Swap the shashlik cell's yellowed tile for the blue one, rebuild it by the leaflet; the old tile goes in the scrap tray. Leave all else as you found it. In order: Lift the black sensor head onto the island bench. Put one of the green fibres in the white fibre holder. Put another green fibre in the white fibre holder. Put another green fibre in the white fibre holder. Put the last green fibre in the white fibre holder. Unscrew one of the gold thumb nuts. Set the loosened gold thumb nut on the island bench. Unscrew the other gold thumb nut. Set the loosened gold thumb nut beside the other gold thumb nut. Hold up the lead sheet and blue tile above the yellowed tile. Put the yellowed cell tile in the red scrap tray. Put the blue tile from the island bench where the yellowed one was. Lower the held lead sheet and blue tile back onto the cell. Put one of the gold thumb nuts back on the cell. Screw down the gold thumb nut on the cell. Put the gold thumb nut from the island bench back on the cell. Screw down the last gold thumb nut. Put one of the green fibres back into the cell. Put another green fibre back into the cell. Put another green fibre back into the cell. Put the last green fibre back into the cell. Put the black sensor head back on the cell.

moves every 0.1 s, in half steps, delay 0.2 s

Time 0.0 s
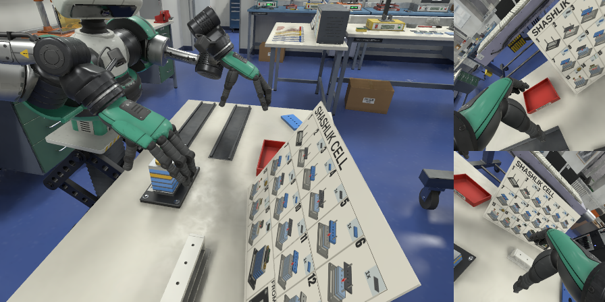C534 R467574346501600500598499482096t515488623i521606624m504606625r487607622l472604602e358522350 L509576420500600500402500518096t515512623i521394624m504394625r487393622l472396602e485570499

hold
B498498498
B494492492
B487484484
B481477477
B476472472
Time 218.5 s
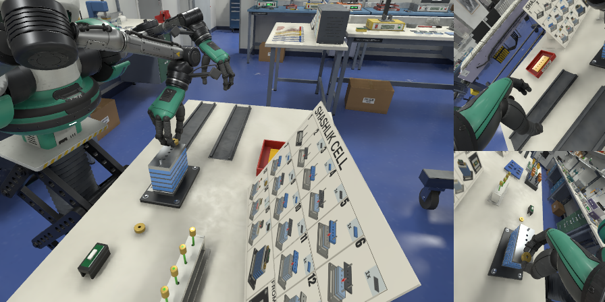C534 R463596408500600501454501411018t516529624i523563625m506561626r490543556l478542551e420523372 L489582477499600501417499556077t515499624i524407625m507407626r490460566l478461559e420554556

R500500500500452500500t500498500i500502500m500502500
R500500500500420500500t500497500i500503500m500503500e480468482
R500498500500400500500t500497500i500504500m500507500r500499502l500499501e467452473
R497498499500392500500r500498506l501497503
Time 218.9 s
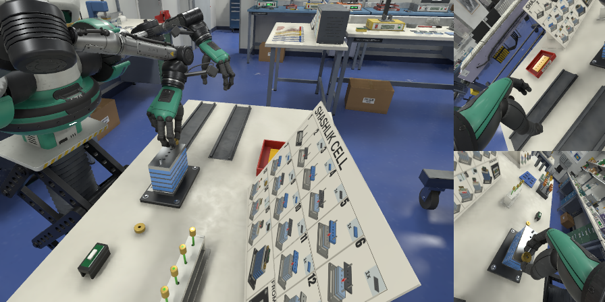C534 R463596408500600501486501401023t516527624i524566625m506564626r490543556l478542551e419522368 L490582477499600501417499556077t515499624i524407625m507407626r490460566l478461559e420554556

R497498499500392500500m500503500r500499505l501498506
R497500499500392500500r500499507l501499504
R499500498502392499500t499500500l500500502
R499500498502392499500r500499503l500500502
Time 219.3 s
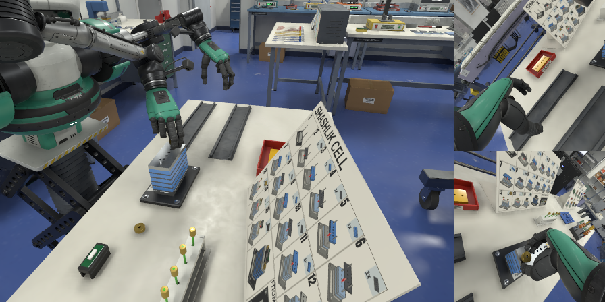C534 R463596408500600501560501420029t516525624i524569625m506569626r490541562l479540556e411517357 L489582477499600501417499556077t515499624i524407625m507407626r490460566l478461559e420554556

R499498498500392500500r500500502e442516406
R499500498500392500500
R499500498502394499500l500500502e440530422
R499500498503398501500
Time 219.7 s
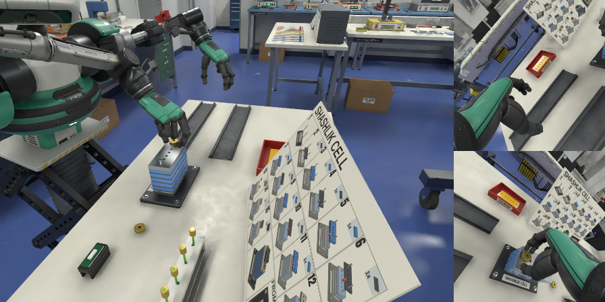C534 R463595408500600500599500486029t515525624i524569625m506569626r490540565l478540557e401520338 L489582477500600501417499556077t515499624i524407625m507407626r490460566l478461559e420554556

R501498497503404501500
R503500498503412501500
R503500498503418501500l501499501
R503500498503420501500e502540485
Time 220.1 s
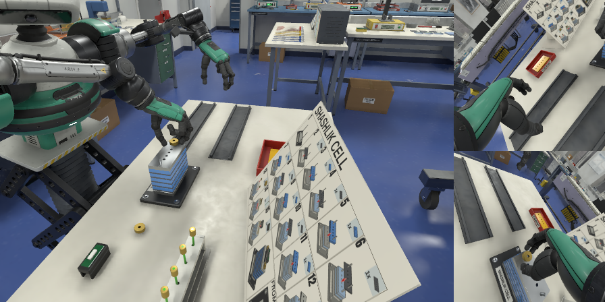C534 R462595407501600500585500552029t515525624i524569625m506569626r490540566l478540559e393528327 L489582477499600501417499556077t515499624i524407625m507407626r490460566l478461559e420554556

R503500498503420501500
R502500499501418502500
R502500499501408502500e543562513
R502500499500398500500
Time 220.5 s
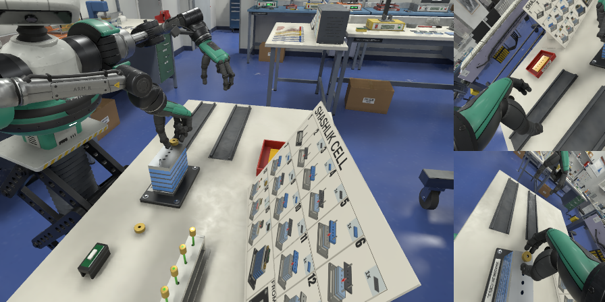C534 R463595407501600500543500590029t515525624i524569625m506569626r490540566l479539560e395538325 L489582477500600501417499556077t515499624i524407625m507407626r490460566l478461559e420554556

R501500502500392500500e568538550
R501500502501390502500
R501500502501390502500e571518574
R501500502498390501500
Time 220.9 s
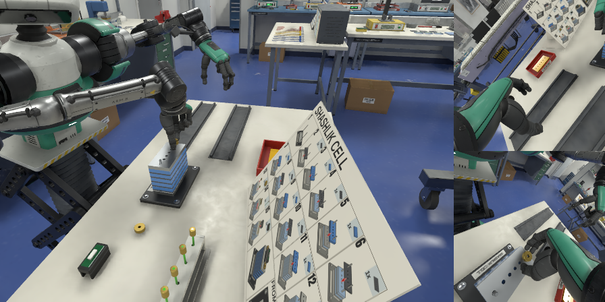C534 R463595407501600501470500595029t515525624i524569625m506569626r490540566l479539560e408547334 L489582477500600501417499556077t515499624i524407625m507407626r490460566l478461559e420554556

R501500502498390501500e563500591
R501500502498396501500
R498500501498434501500
R498500501497474499500
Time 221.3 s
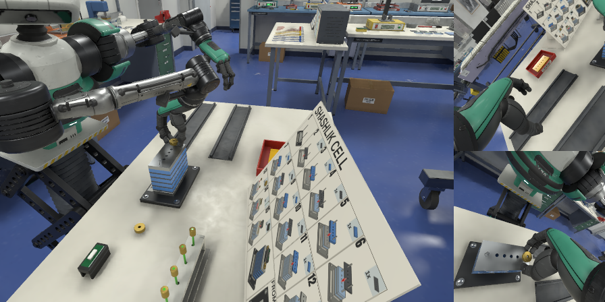C534 R463596407500600503412499547029t515525624i524569625m506569626r490540566l479539560e420549350 L490582477500600501417499556077t515499624i524407625m507407626r490460566l478461559e420554556

hold
hold
R499500498498502501500t500503500i500497500m500496500
R500500500498504501500t500505500i500495500m500494500
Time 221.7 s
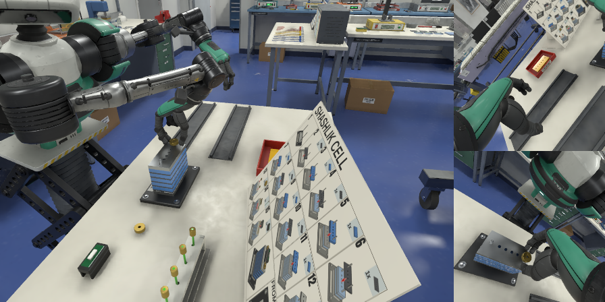C534 R463596407501600502407500537029t515525624i524569625m506569626r490540566l479539560e421549353 L489582477499600501417499556077t515499624i524407625m507407626r490460566l478461559e420554556

R500500500500506500500i500495500m500494500
R500498500500508500500t500504500i500495500m500494500
R499498498500508500500t500504500i500494500m500499499
R499500498500508500500t500501500i500499500m500498499
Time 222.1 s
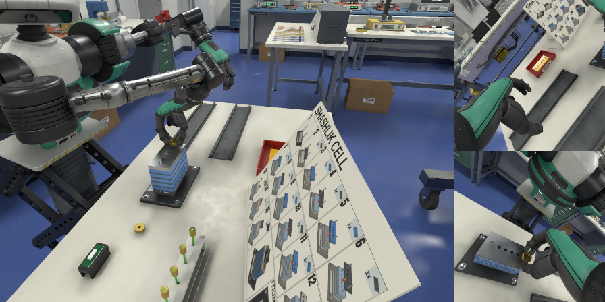C534 R463596407500600501408500540020t515529624i524564626m506564626r490540566l479539560e421549352 L489582477499600501417499556077t515499624i524407625m507407626r490460566l478461559e420554556

R502500499500518500500t501505499i499498499m500496498r500500499l500500499
R500500500500532500500t502510497i499496498m500493497r500500497l501500497e488496477
R499500498499562498500t502507498i499496499m500494498
R499500498499590498500m500495498r500500497l501500497e454494430
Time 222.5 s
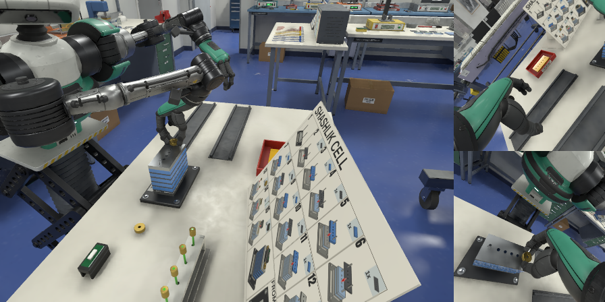C534 R463596407500600501415499552017t515530624i524563626m506563625r490540565l479539559e419549350 L489582477499600501417499556077t515499624i524407625m507407626r490460566l478461559e420554556

R499498498500606500500t501507498i499496499r500500497l501500497
R499498498502610499500t501509497i499495498e434484423
R499500498502610499500t502510497m500494498r500500497l500500498
R499498498502608499500i499495498l500500498e428466441
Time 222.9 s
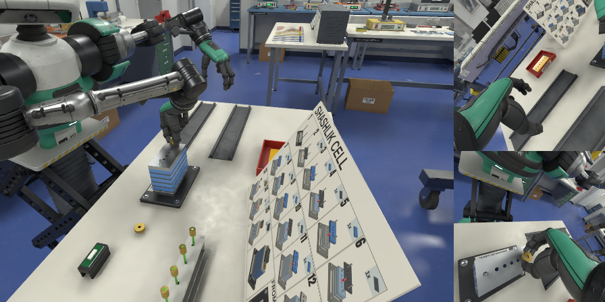C534 R463596407501600500477500597017t515531624i524563625m506563625r490540561l480539555e409547335 L489582477499600501417499556077t515499624i524407625m507407626r490460566l478461559e420554556

R499498498502604499500r500501497
R499498498502600499500l500501498
R497498499502592499500e455424492
R498498501501584497500
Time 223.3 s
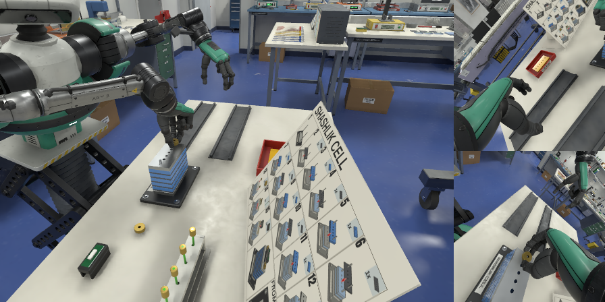C534 R463596407500600500541500591017t515531624i524563625m506563625r490541558l479539553e396539326 L489582477499600501417499556077t515499624i524407625m507407626r490460566l478461559e420554556

R498498501499580498500t501509498r499501499l500501499e482412528
R498498501500578500500e494436529
R498500501500576500500e510482517
R498500501499580498500r500501499l500501499e527510514
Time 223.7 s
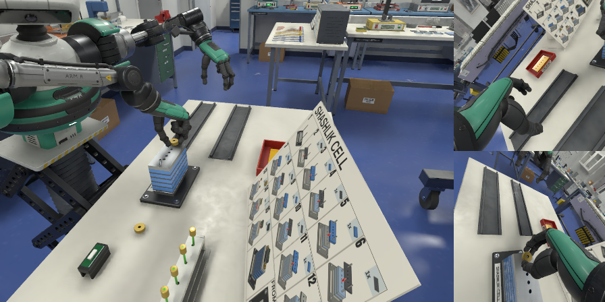C534 R463596407500600501584499554017t515531624i524563625m506563626r490542557l478541551e392523329 L489582477499600501417499556077t515499624i524407625m507407626r490460566l478461559e420554556

R498500501497592499500
R498500504498602501500
R498500504497608499500e561470580
R499500503497610499500
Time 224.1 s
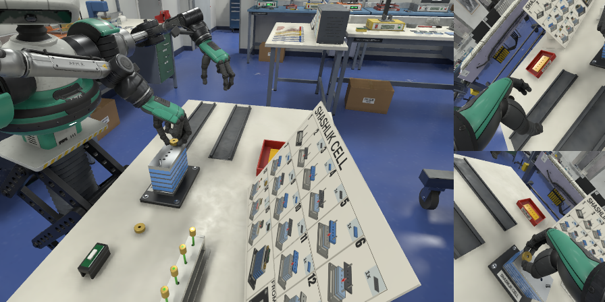C534 R463596408500600502600500493017t515531624i524563625m506563626r490542556l478542551e399522336 L490582477499600501417499556077t515499624i524407625m507407626r490460566l478461559e420554556

R499500503497610499500e560484594
R499500503498608501500
R499500503498608501500e548502586
R499500503498608501500e540504584
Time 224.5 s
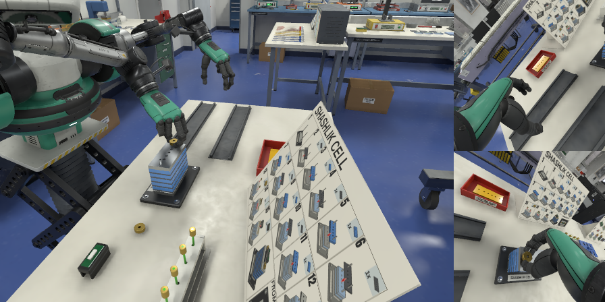C534 R463596408501600502566501425017t515531624i524563625m506563626r490542556l478542551e411519353 L489582477500600501417499556077t515499624i524407625m507407626r490460566l478461559e420554556

R499500503498610501500
R499500503498610501500
R500500500498608501500e527530544
R500500500498594501500e513506544
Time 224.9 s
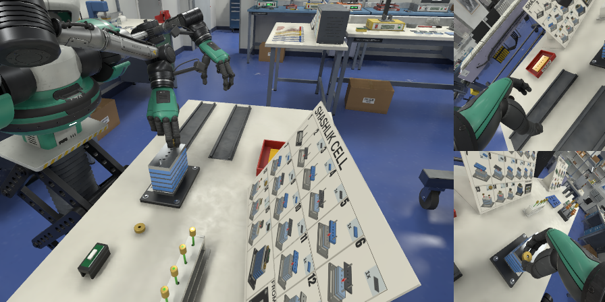C534 R463596408501600502494502400017t515531624i524563625m506563626r490542556l478542551e418522367 L489582477499600501417499556077t515499624i524407625m507407626r490460566l478461559e420554556

R498500501500556500500
R498500501500520500500
R498500501
hold
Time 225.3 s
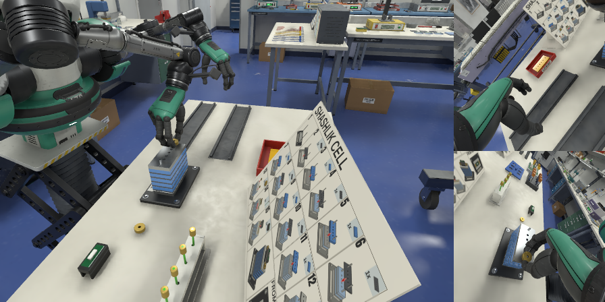C534 R463596408501600501452501412017t515531624i524563625m506563625r490542556l478542551e420523373 L489582477500600501417499556077t515499624i524407625m507407626r490460566l478461559e420554556

Rt501506498i499496499m500496498
R500498500500496500500t500501500i500499500m500499500
R499498498500490500500t500499500i500501500m500501500e500506488
R499498498500480500500t500499500i500502500m500502500e503514482
R499500498500464500500t500498500i500502500m500502500e501514476
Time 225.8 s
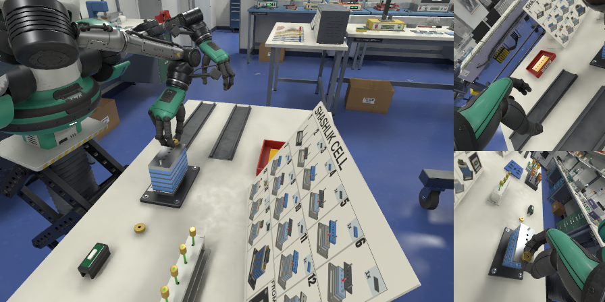C534 R463596408500600501453501411018t515530624i524564625m506563626r490542556l478542551e420524372 L489582477499600501417499556077t515499624i524407625m507407626r490460566l478461559e420554556

R500498500500434500500t500498500i500503500m500503500e484476482
R499498498500406500500t500496500i500503500m500504500e470452478
R497498499500394500500t500497500i500502500m500504500r500499501l500499501
R497500499500392500500r500499502
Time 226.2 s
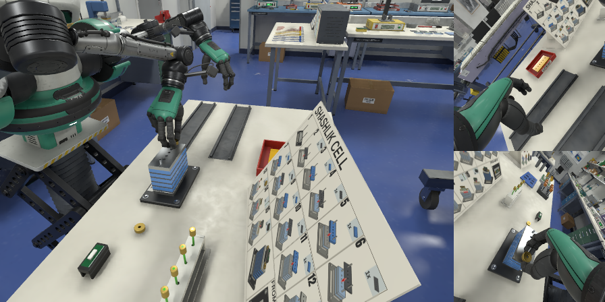C534 R463596408500600501488501401023t515528624i524567625m506566626r490542556l478542551e418521368 L490582477499600501417499556077t515499624i524407625m507407626r490460566l478461559e420554556

R499500498500392500500r500500504l500499503
R499498498500392500500i500501500r500499503
R499498498502392499500r500499506l501499506
R497498499502392499500l501500504e443512408
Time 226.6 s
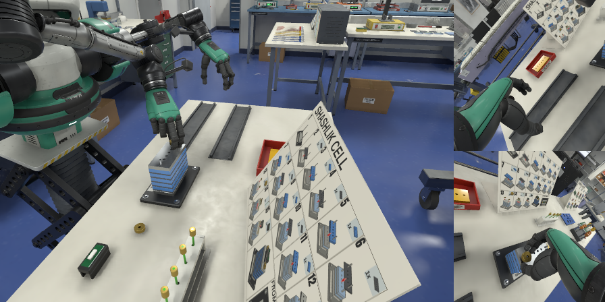C534 R463596408500600501561501421028t515525624i524568625m506569626r490542559l478540553e410517354 L489582477499600501417499556077t515499624i524407625m507407626r490460566l478461559e420554556

R497500499500392500500r500500504
R499498498500392500500r500500502l500500502e440528417
R501500497503396501500r500500502
R502500496503402501500
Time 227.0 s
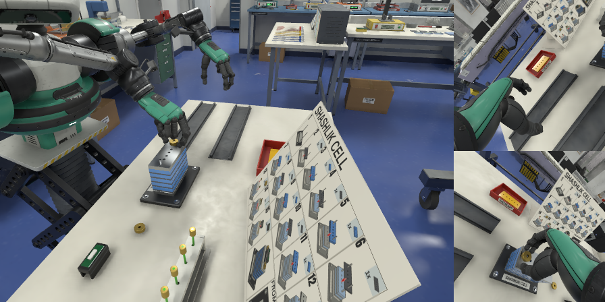C534 R462596408500600500599500487029t515525624i524569625m506569626r490540564l479540557e399521336 L489582477499600501417499556077t515499624i524407625m507407626r490460566l478461559e420554556

R502500496503410501500e470538460
R503498498502418499500l501499501
R503500498503422501500e495536480
R502500499503420501500
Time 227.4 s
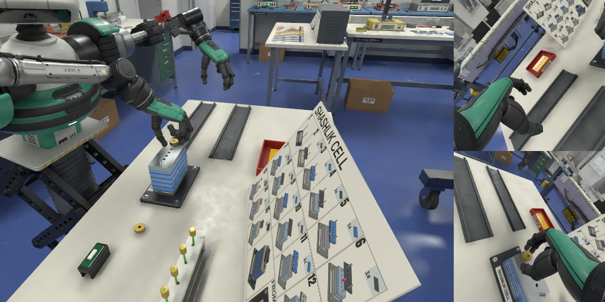C534 R462596407501600499584500554029t515525624i524569625m506569626r490540566l478540559e392529327 L489582477499600501417499556077t515499624i524407625m507407626r490460566l478461559e420554556

R502500499503418501500
R502500499501410502500
R502500499501400502500e553554526
R503500501501392502500
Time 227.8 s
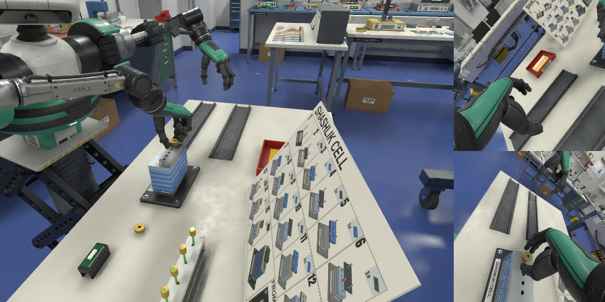C534 R463596407501600500542499591029t515525624i524569625m506569626r490540566l479539560e396541325 L489582477500600501417499556077t515499624i524407625m507407626r490460566l478461559e420554556

R501500502501390502500
R501502502500390500500e575522572
R501500502498390501500
R501498502498390501500e566504588
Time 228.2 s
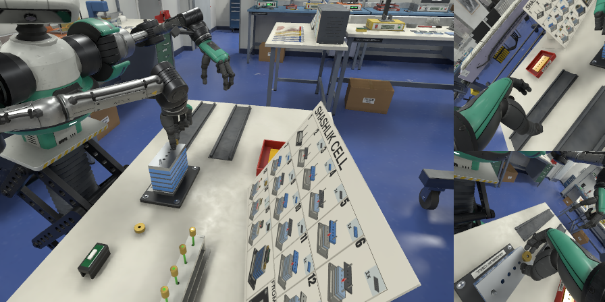C534 R463596407501600501467499595029t515525624i524569625m506569626r490540566l479539560e410548336 L489582477500600501417499556077t515499624i524407625m507407626r490460566l478461559e420554556

R501500502498392501500
R500500500498418501500e536494567
R498498501497460502500
hold
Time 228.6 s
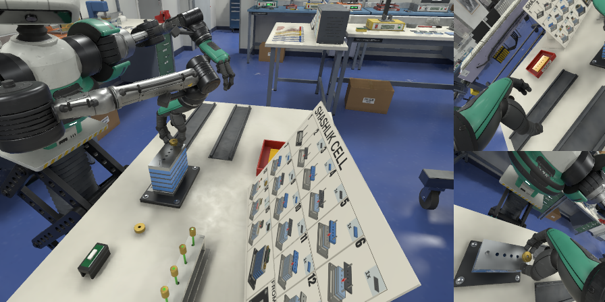C534 R463596407501600503411499546029t515525624i524569625m506569626r490540566l479539560e420549352 L490582477499600501417499556077t515499624i524407625m507407626r490460566l478461559e420554556

hold
R501500497499500498500m500499500
R500500500499502498500t500505500i500495500m500494500
R500500500500504500500
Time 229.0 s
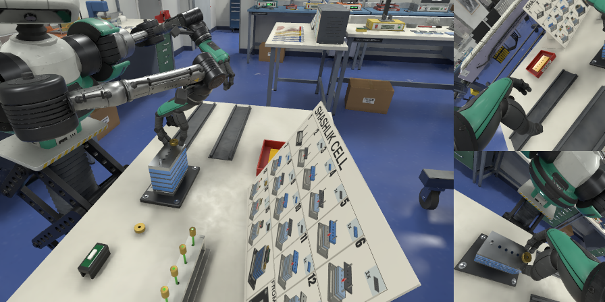C534 R463596407500600501407499537029t515525624i524569625m506569626r490540566l479539560e421548353 L489582477500600501417499556077t515499624i524407625m507407626r490460566l478461559e420554556

R500498500500506500500i500495500m500494499
R500500500500506500500t500504500i500495500m500499499
R500500500500506500500t500504500i500495500
R500500500500508500500t499500500i500499500m500498500
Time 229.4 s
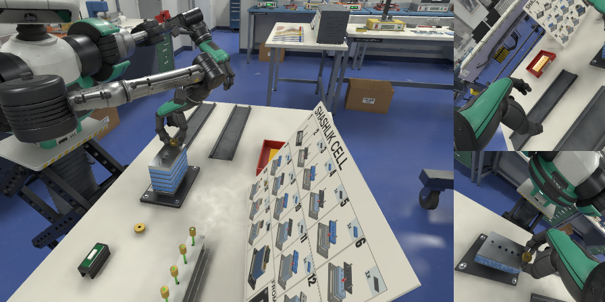C534 R463596407500600501408500540020t515529624i524564625m506565626r490540566l479539560e421548353 L489582477499600501417499556077t515499624i524407625m507407626r490460566l478461559e420554556

R500500500500518500500t500504499i499498499m500495499r500500499l500500499
R500500500500534500500t501507497i499497498m500494498r500500497l500500497
R499500498500564500500t501508498l501500497e471500450
R499500498500590500500t501508498i499495499m500494498r500500497
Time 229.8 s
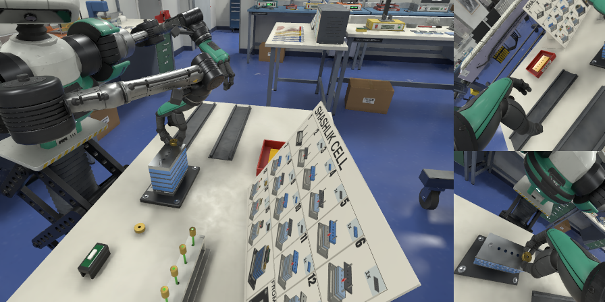C534 R463596407500600501415500552018t515530624i524563625m507564626r490540565l479539558e419549350 L489582477499600501417499556077t515499624i524407625m507407626r490460566l478461559e420554556

R499498498500604500500t501509498r500500497l501501497e442492421
R499498498502608499500t501510498i499494499m499493498
R499500498502610499500t502511497r500500497l500500498e428476429
R499500498502608499500r500500497l500500498
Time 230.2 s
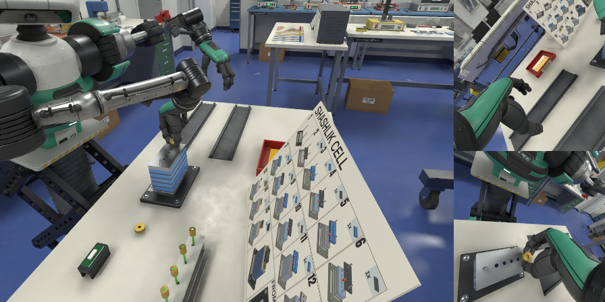C534 R463596407500600500459500591017t515531624i524562626m507564626r490540561l479539555e409547335 L489582477499600501417499556077t515499624i524407625m507407626r490460566l478461559e420554556

R499500498502604499500t502511497i498494498l500500498
R500500500502600499500r500501498l500501498e447438474
R500500500500592500500e458414497
R500498500499584498500
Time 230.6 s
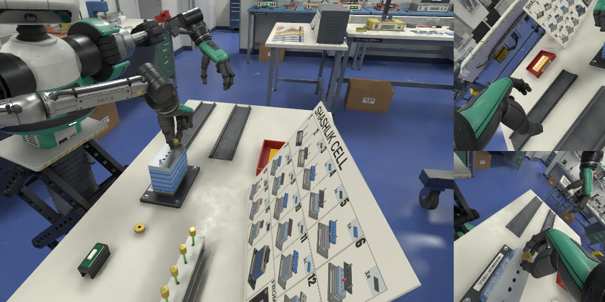C534 R463596407500600501533499594016t515532624i524562626m506563626r490540558l479540553e396539326 L489582477499600501417499556077t515499624i524407625m507407626r490460566l478461559e420554556

R500500500499578498500t501511497i499493498r499501499l500501499
R498500501500576500500e495444526
R498500501500578500500e512486516
R498500501500582500500t501511497r500501499e527510514
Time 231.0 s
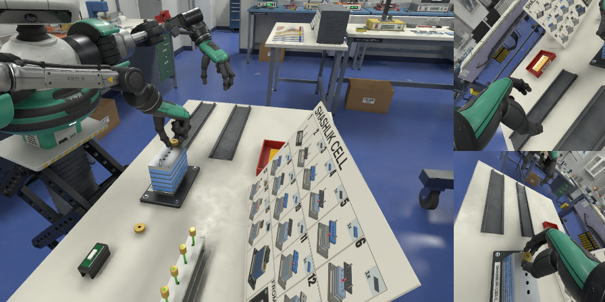C534 R463596407501600500580499560016t516531624i524562625m506563626r490541557l479541551e392523330 L489582477499600501417499556077t515499624i524407625m507407626r490460566l478461559e420554556

R499500503500592500500
R499502503500604500500
R499502503500608500500e561472580
R499502503498610501500
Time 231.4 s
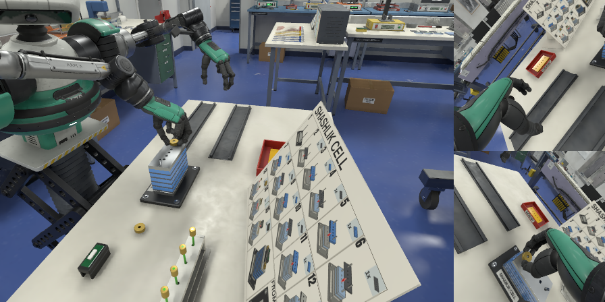C534 R463596408500600501600500503016t515532624i524562625m506563626r490542556l478541551e399522336 L489582477499600501417499556077t515499624i524407625m507407626r490460566l478461559e420554556

R499500503498610501500e560484594
R499502503498610501500
R498502501499608503500e547504584
R498502501499608503500e538504580
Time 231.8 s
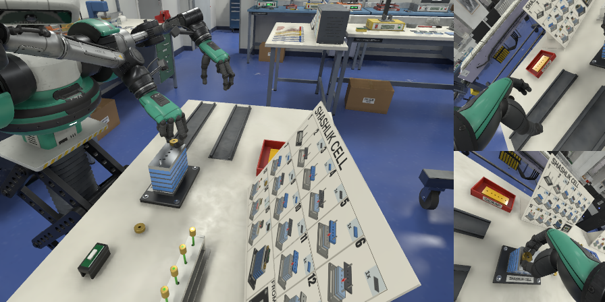C534 R463596408501600501573500432016t515531624i524562625m506563626r490542556l478541551e411519354 L490582477500600501417499556077t515499624i524407625m507407626r490460566l478461559e420554556

R498500501499610503500
R498500501500604500500
R499500503500586500500e531552521
R498500501501572502500e528556507
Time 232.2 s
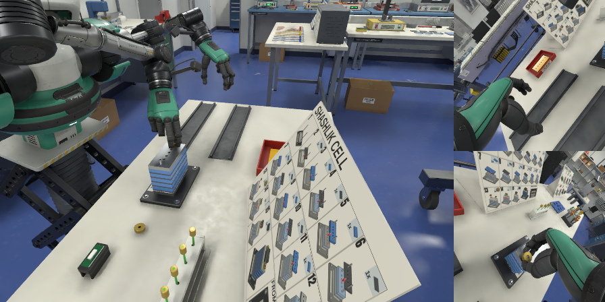C534 R463596408501600501504501400016t515531624i524562625m506563626r490542556l478541551e418522367 L490582477500600501417499556077t515499624i524407625m507407626r490460566l478461559e420554556

R497502502501564502500e506500529
R498502501500542500500e494466539
hold
hold
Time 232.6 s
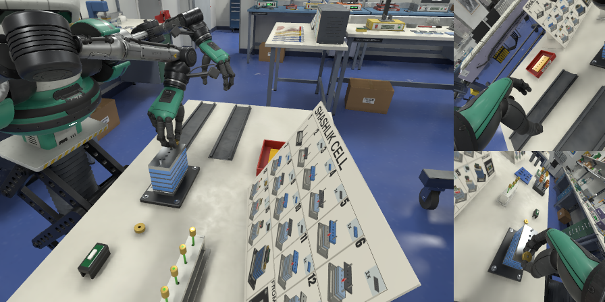C534 R463596408500600501454501411016t516531624i524562625m506563626r490542556l478541551e420524373 L490582476499600501417499556077t515499624i524407625m507407626r490460566l478461559e420554556

hold
R499500498501496502500t500509497i499494498m500495498
R499498498501490502500t500503499i499498499m500498499e498502489
R499498498500482500500t501500500i500501500m500501500e501510483
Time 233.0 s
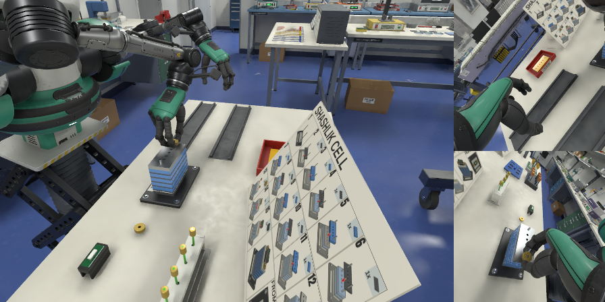C534 R463596408500600501452501412016t516531624i524562625m506563626r490542556l478541551e420523373 L490582477499600501417499556077t515499624i524407625m507407626r490460566l478461559e420554556

R497498499502470499500t500499500i500502500m500502500e502516473
R499498498502440499500t499499500i500502500m500502500
R499500498500410500500t499498500i500503500m500502500
R497500499499394498500t499496500i500505500m500505500r500500501l500500501e471468461
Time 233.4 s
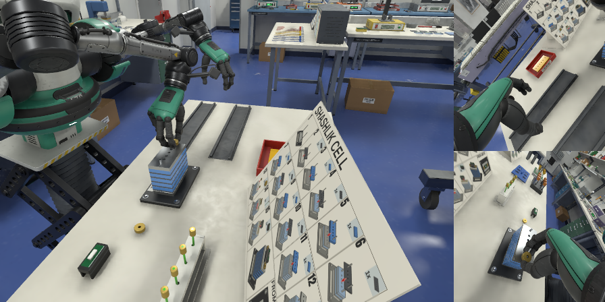C534 R463596408500600502468502405020t517529625i524564625m505564626r490542556l478541551e420525368 L490582477499600501417499556077t515499624i524407625m507407626r490460566l478461559e420554556

R498498501499390498500t499495500r500499502l500500503
R497498499500390500500t499497500m501503500r500498506l500499503
R499498498500392500500t499499500r500499504l501498505
R499500498500392500500l500499503
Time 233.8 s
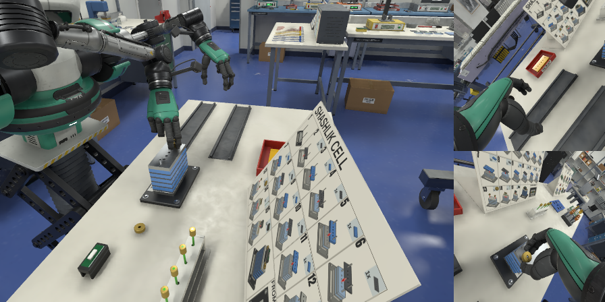C534 R463596408500600501541501409029t516525625i524569625m506569626r490542558l478541553e414520357 L489582477499600501417499556077t515499624i524407625m507407626r490460566l478461559e420554556

R499498498500392500500r500500502l500500503
R497498499502392499500r500500502l500500502e440522410
R499500498502392499500r500500502
R499500498502394499500r500500502l501500501e441534426
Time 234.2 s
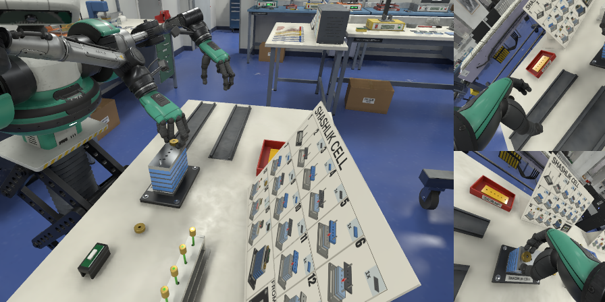C534 R463596408500600500593500465030t515524625i524569625m506569626r490541562l478540557e403522340 L489582477499600501417499556077t515499624i524407625m507407626r490460566l478461559e420554556

R501502497503398501500r500500502l501500501
R501500497503406501500r500500502
R503498498503414501500l500499501
R503498498503418501500e494534483
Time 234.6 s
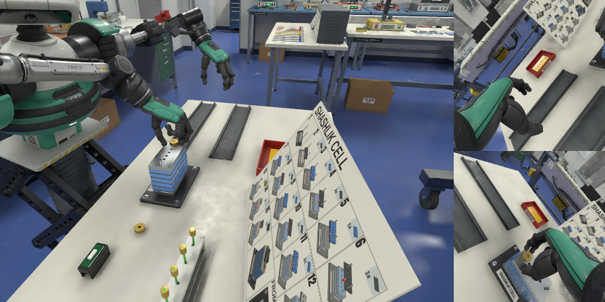C534 R462596407500600500593500538030t515524625i524569625m506569626r490541565l479540559e393530327 L489582477499600501417499556077t515499624i524407625m507407626r490460566l478461559e420554556

R503500498503418501500
R502500499503418501500e518550496
R502500499501414502500
R503500501501402502500
